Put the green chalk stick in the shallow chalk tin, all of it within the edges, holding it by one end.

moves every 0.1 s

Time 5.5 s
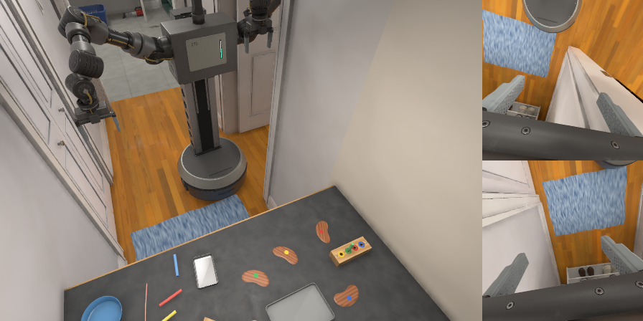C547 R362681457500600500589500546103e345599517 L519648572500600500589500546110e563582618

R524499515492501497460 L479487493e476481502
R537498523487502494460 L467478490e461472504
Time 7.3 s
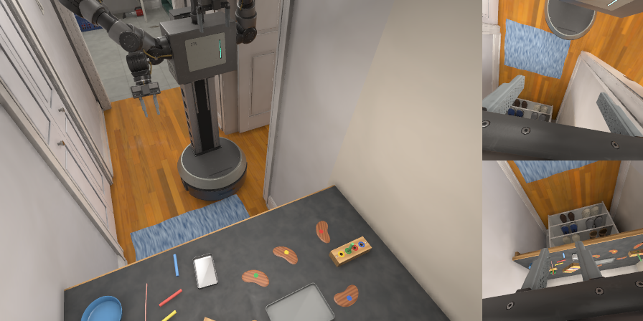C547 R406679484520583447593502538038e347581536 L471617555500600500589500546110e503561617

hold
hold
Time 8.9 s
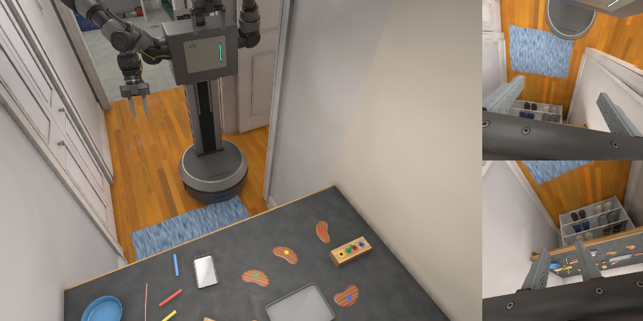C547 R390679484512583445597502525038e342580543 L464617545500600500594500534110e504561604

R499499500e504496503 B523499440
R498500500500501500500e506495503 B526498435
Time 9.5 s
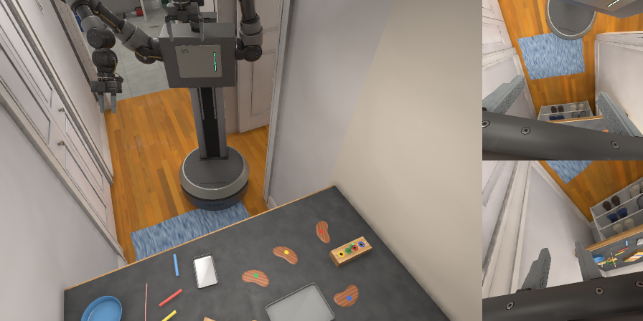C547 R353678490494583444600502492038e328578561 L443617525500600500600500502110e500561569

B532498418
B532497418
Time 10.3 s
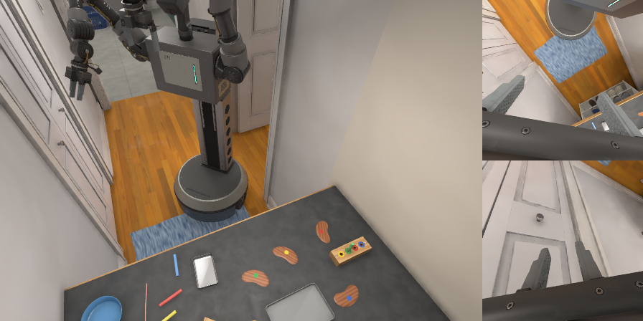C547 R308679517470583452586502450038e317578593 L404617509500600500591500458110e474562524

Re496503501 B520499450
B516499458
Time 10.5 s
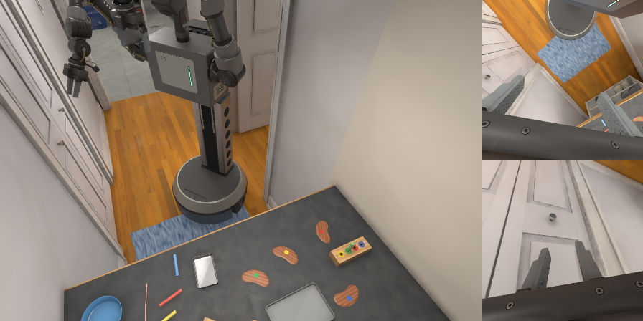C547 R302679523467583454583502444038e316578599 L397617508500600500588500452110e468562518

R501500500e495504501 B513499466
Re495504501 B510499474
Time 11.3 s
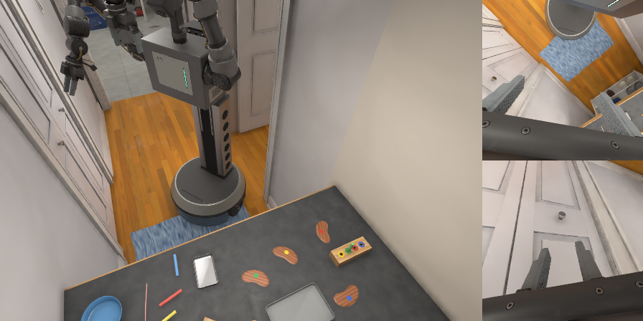C547 R298678525465583455581502441038e311582604 L393617507500600500586500448110e462561511

B505499526
R501500499e505495495 B506499531
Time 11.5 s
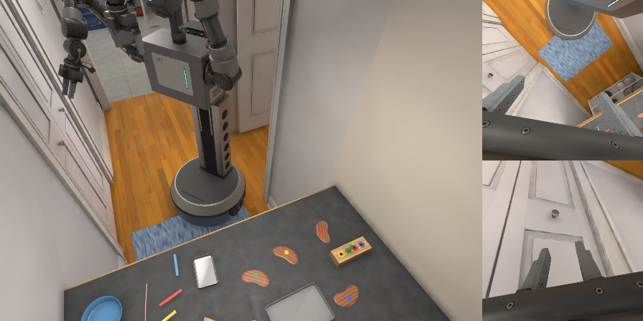C547 R299679518467583454583502444038e310582598 L394617504500600500588500452110e463561511

Re505495497 B507500537
R501500499 B508500542
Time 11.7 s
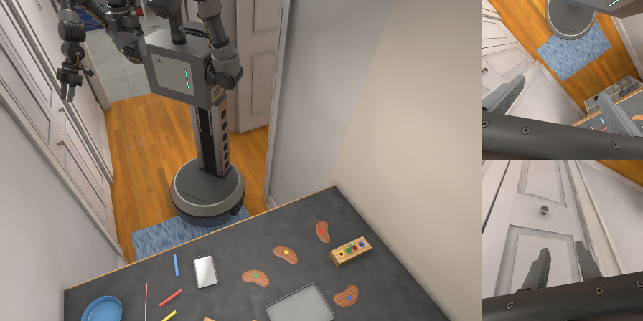C547 R302679509470583452586502449038e309580590 L398617500500600500590500457110e466561512

R501500499 L501500499 B509500547
Re498502499 B510500552
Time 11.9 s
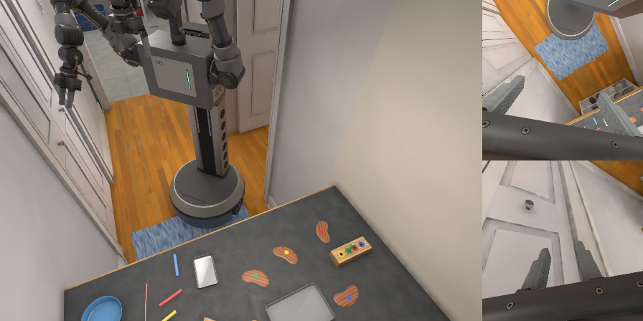C547 R305679498473583450589502455038e307580579 L402617496500600500593500463110e468561512

B512500557
R501500499 B513500562
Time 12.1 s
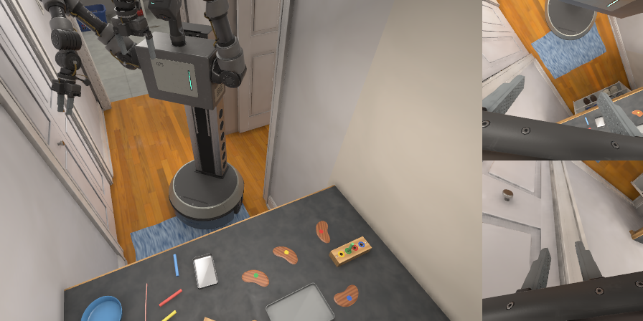C547 R310679485477583448593502463038e305581567 L407617491500600500596500471110e472561513

B513500566
B513500571
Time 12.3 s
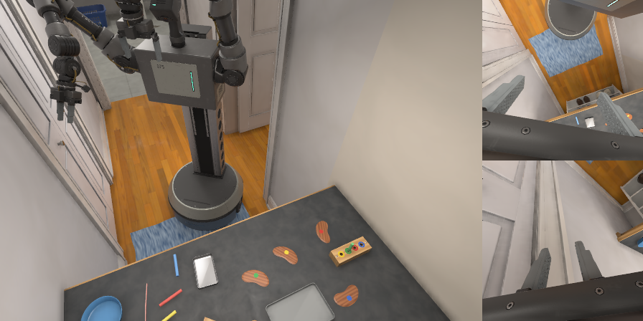C547 R318679471483583446596502472038e305581552 L413617486500600500598500480110e476561514

B514500574
B516501578
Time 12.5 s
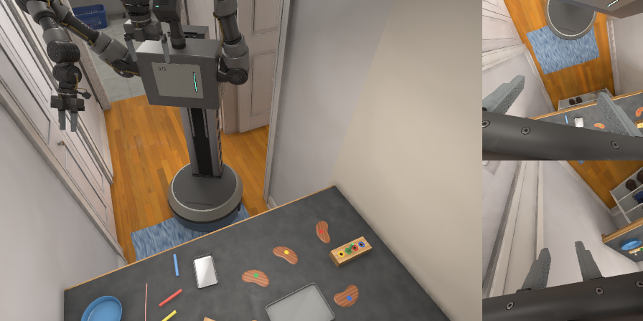C547 R328679457488583445598502482038e306581536 L421617482500600500600500491110e480561516

L501500500 B516501581
B516501585
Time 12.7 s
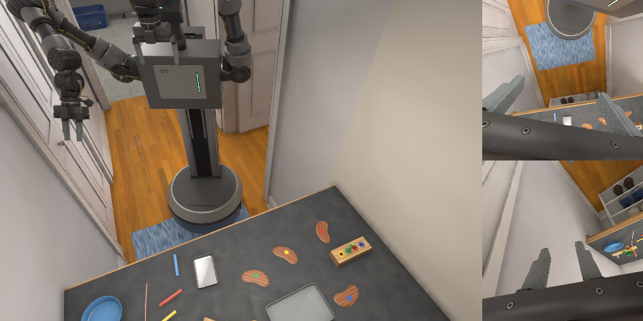C547 R340679441495583444600502494038e309581518 L430617477500600500600500502110e485561518

B517501586
B518501588
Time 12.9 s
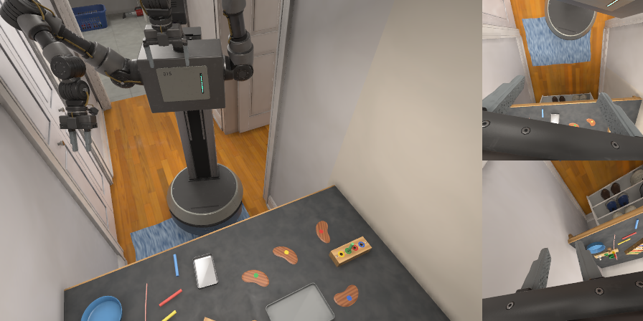C547 R355679428502583444600502506038e315581500 L440617474500600500599500514110e489561521

R501499500 B518501591
B518501593
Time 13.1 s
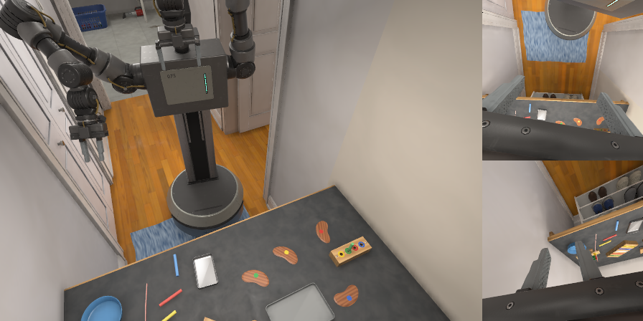C547 R373679415509583444598502519038e323581482 L450617472500600500596500527110e493561525

B518501593
B518501593
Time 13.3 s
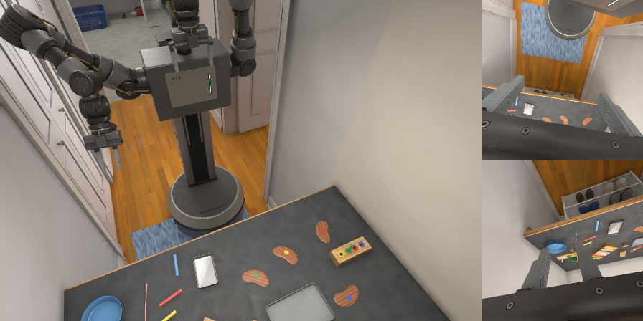C547 R392679404516583446595502531038e334581465 L461617471500600500592500539110e497561529

B518502594
B518502592
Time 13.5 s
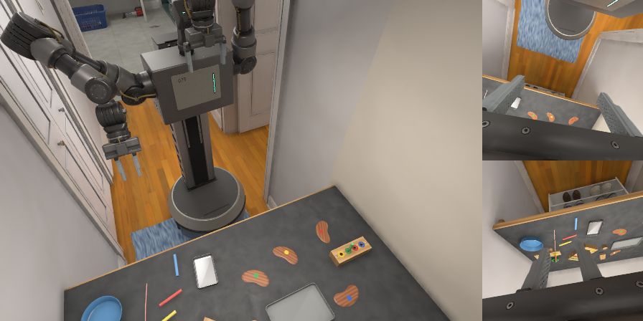C547 R413679397523583449590502544038e347581449 L473617472500600500586500551110e500561535

B518502591
B518502590
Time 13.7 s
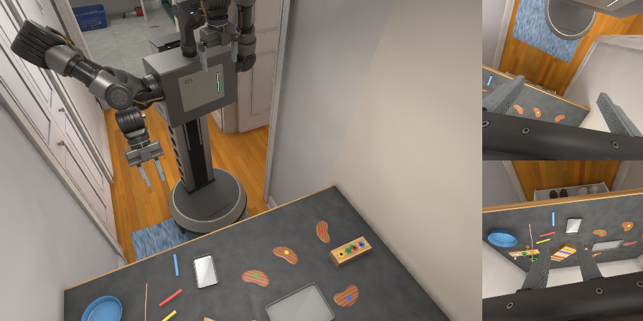C547 R434679392530583452583502555038e362581435 L484617475500600500578500562110e503561540

B517502587
B517502584
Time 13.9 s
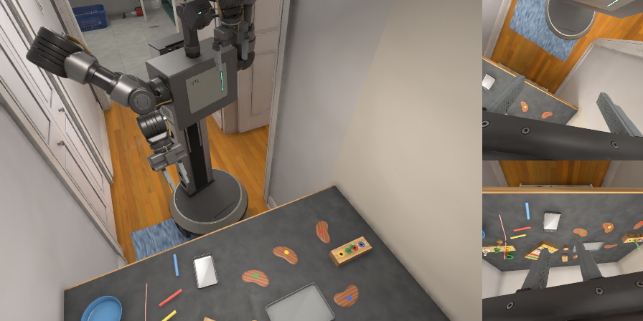C547 R455679390535583456576502565038e378581423 L494617478500600500570500572110e504561545

B517502582
B516501579
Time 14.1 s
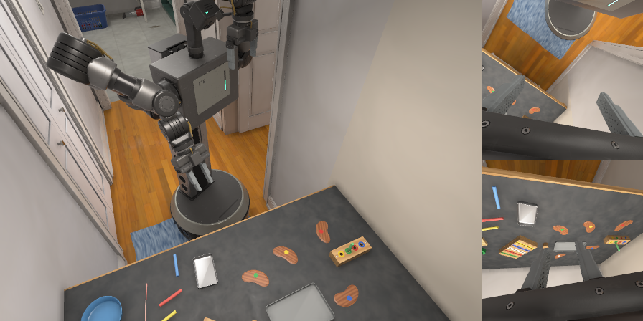C547 R475679390540583461568502574038e395581414 L503617482500600500561500579110e505561551

B515501576
B514501573
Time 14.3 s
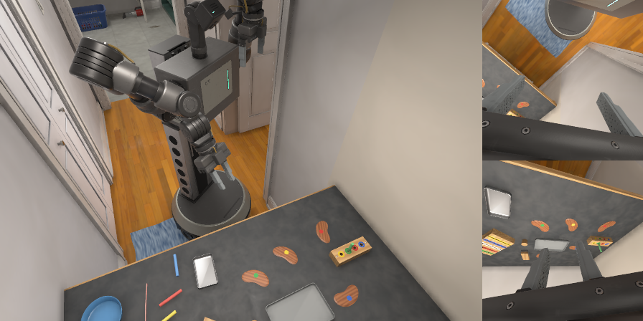C547 R493679393544583465559502581038e411581408 L511617487500600500552500586110e506561556

R499499501 B514501569
B513501564
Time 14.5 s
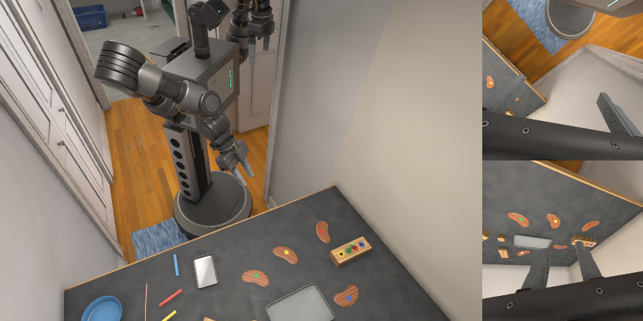C547 R509678397548583470551502586038e427581404 L517617493500600500543500590110e505561560

B512501560
R499500500 B511501556
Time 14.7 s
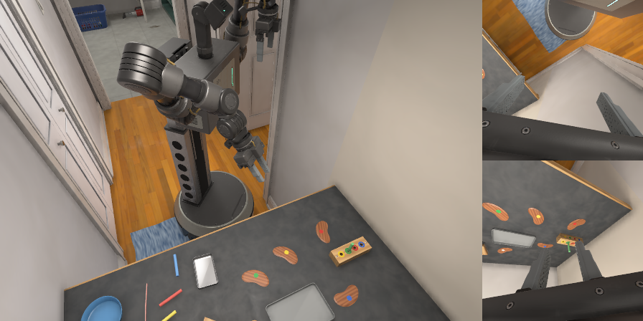C547 R523679402550583474543502590038e441581401 L522617498500600500535500594110e505561564

B511501551
B510501546
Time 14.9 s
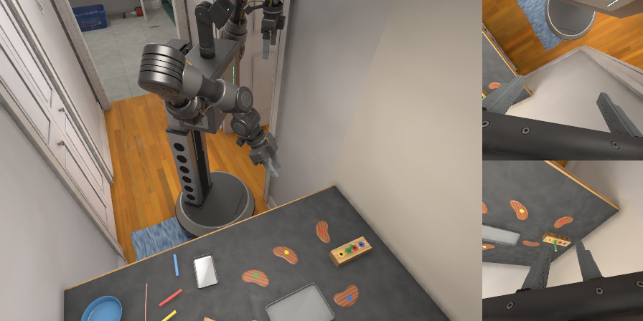C547 R534679406552583478536502593038e453581400 L527617503500600500528500596110e504561568

B508501541
R499500500 B507501535
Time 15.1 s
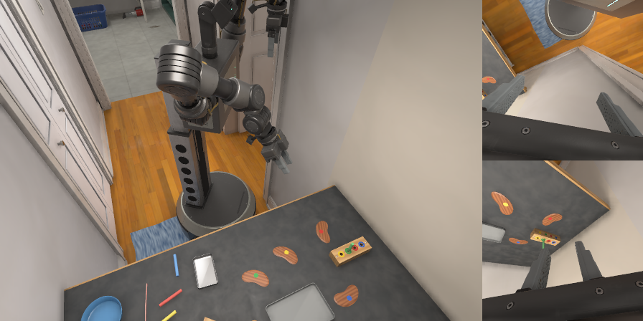C547 R543679411553583481530502595038e463581400 L530617507500600500522500598110e503561570

B506501529
B505501523
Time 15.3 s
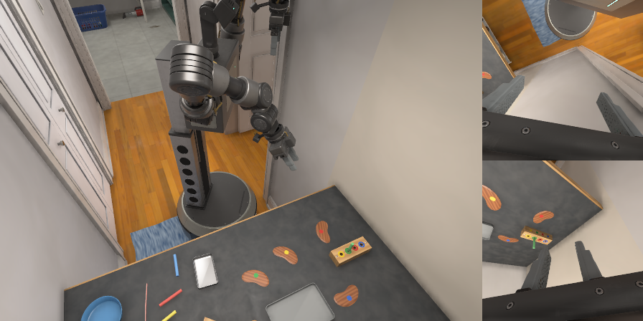C547 R548679415554583483526502596038e470581400 L532617510500600500518500598110e503561572

L499500499 B504501518
B503501513
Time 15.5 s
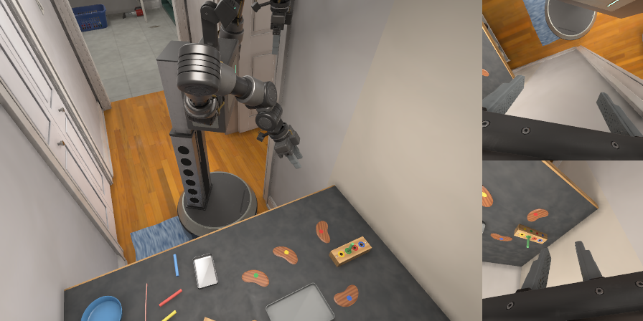C547 R552679417554583485524502597038e475581400 L533617511500600500515500599110e502561574

R499500499 B501501507
hold
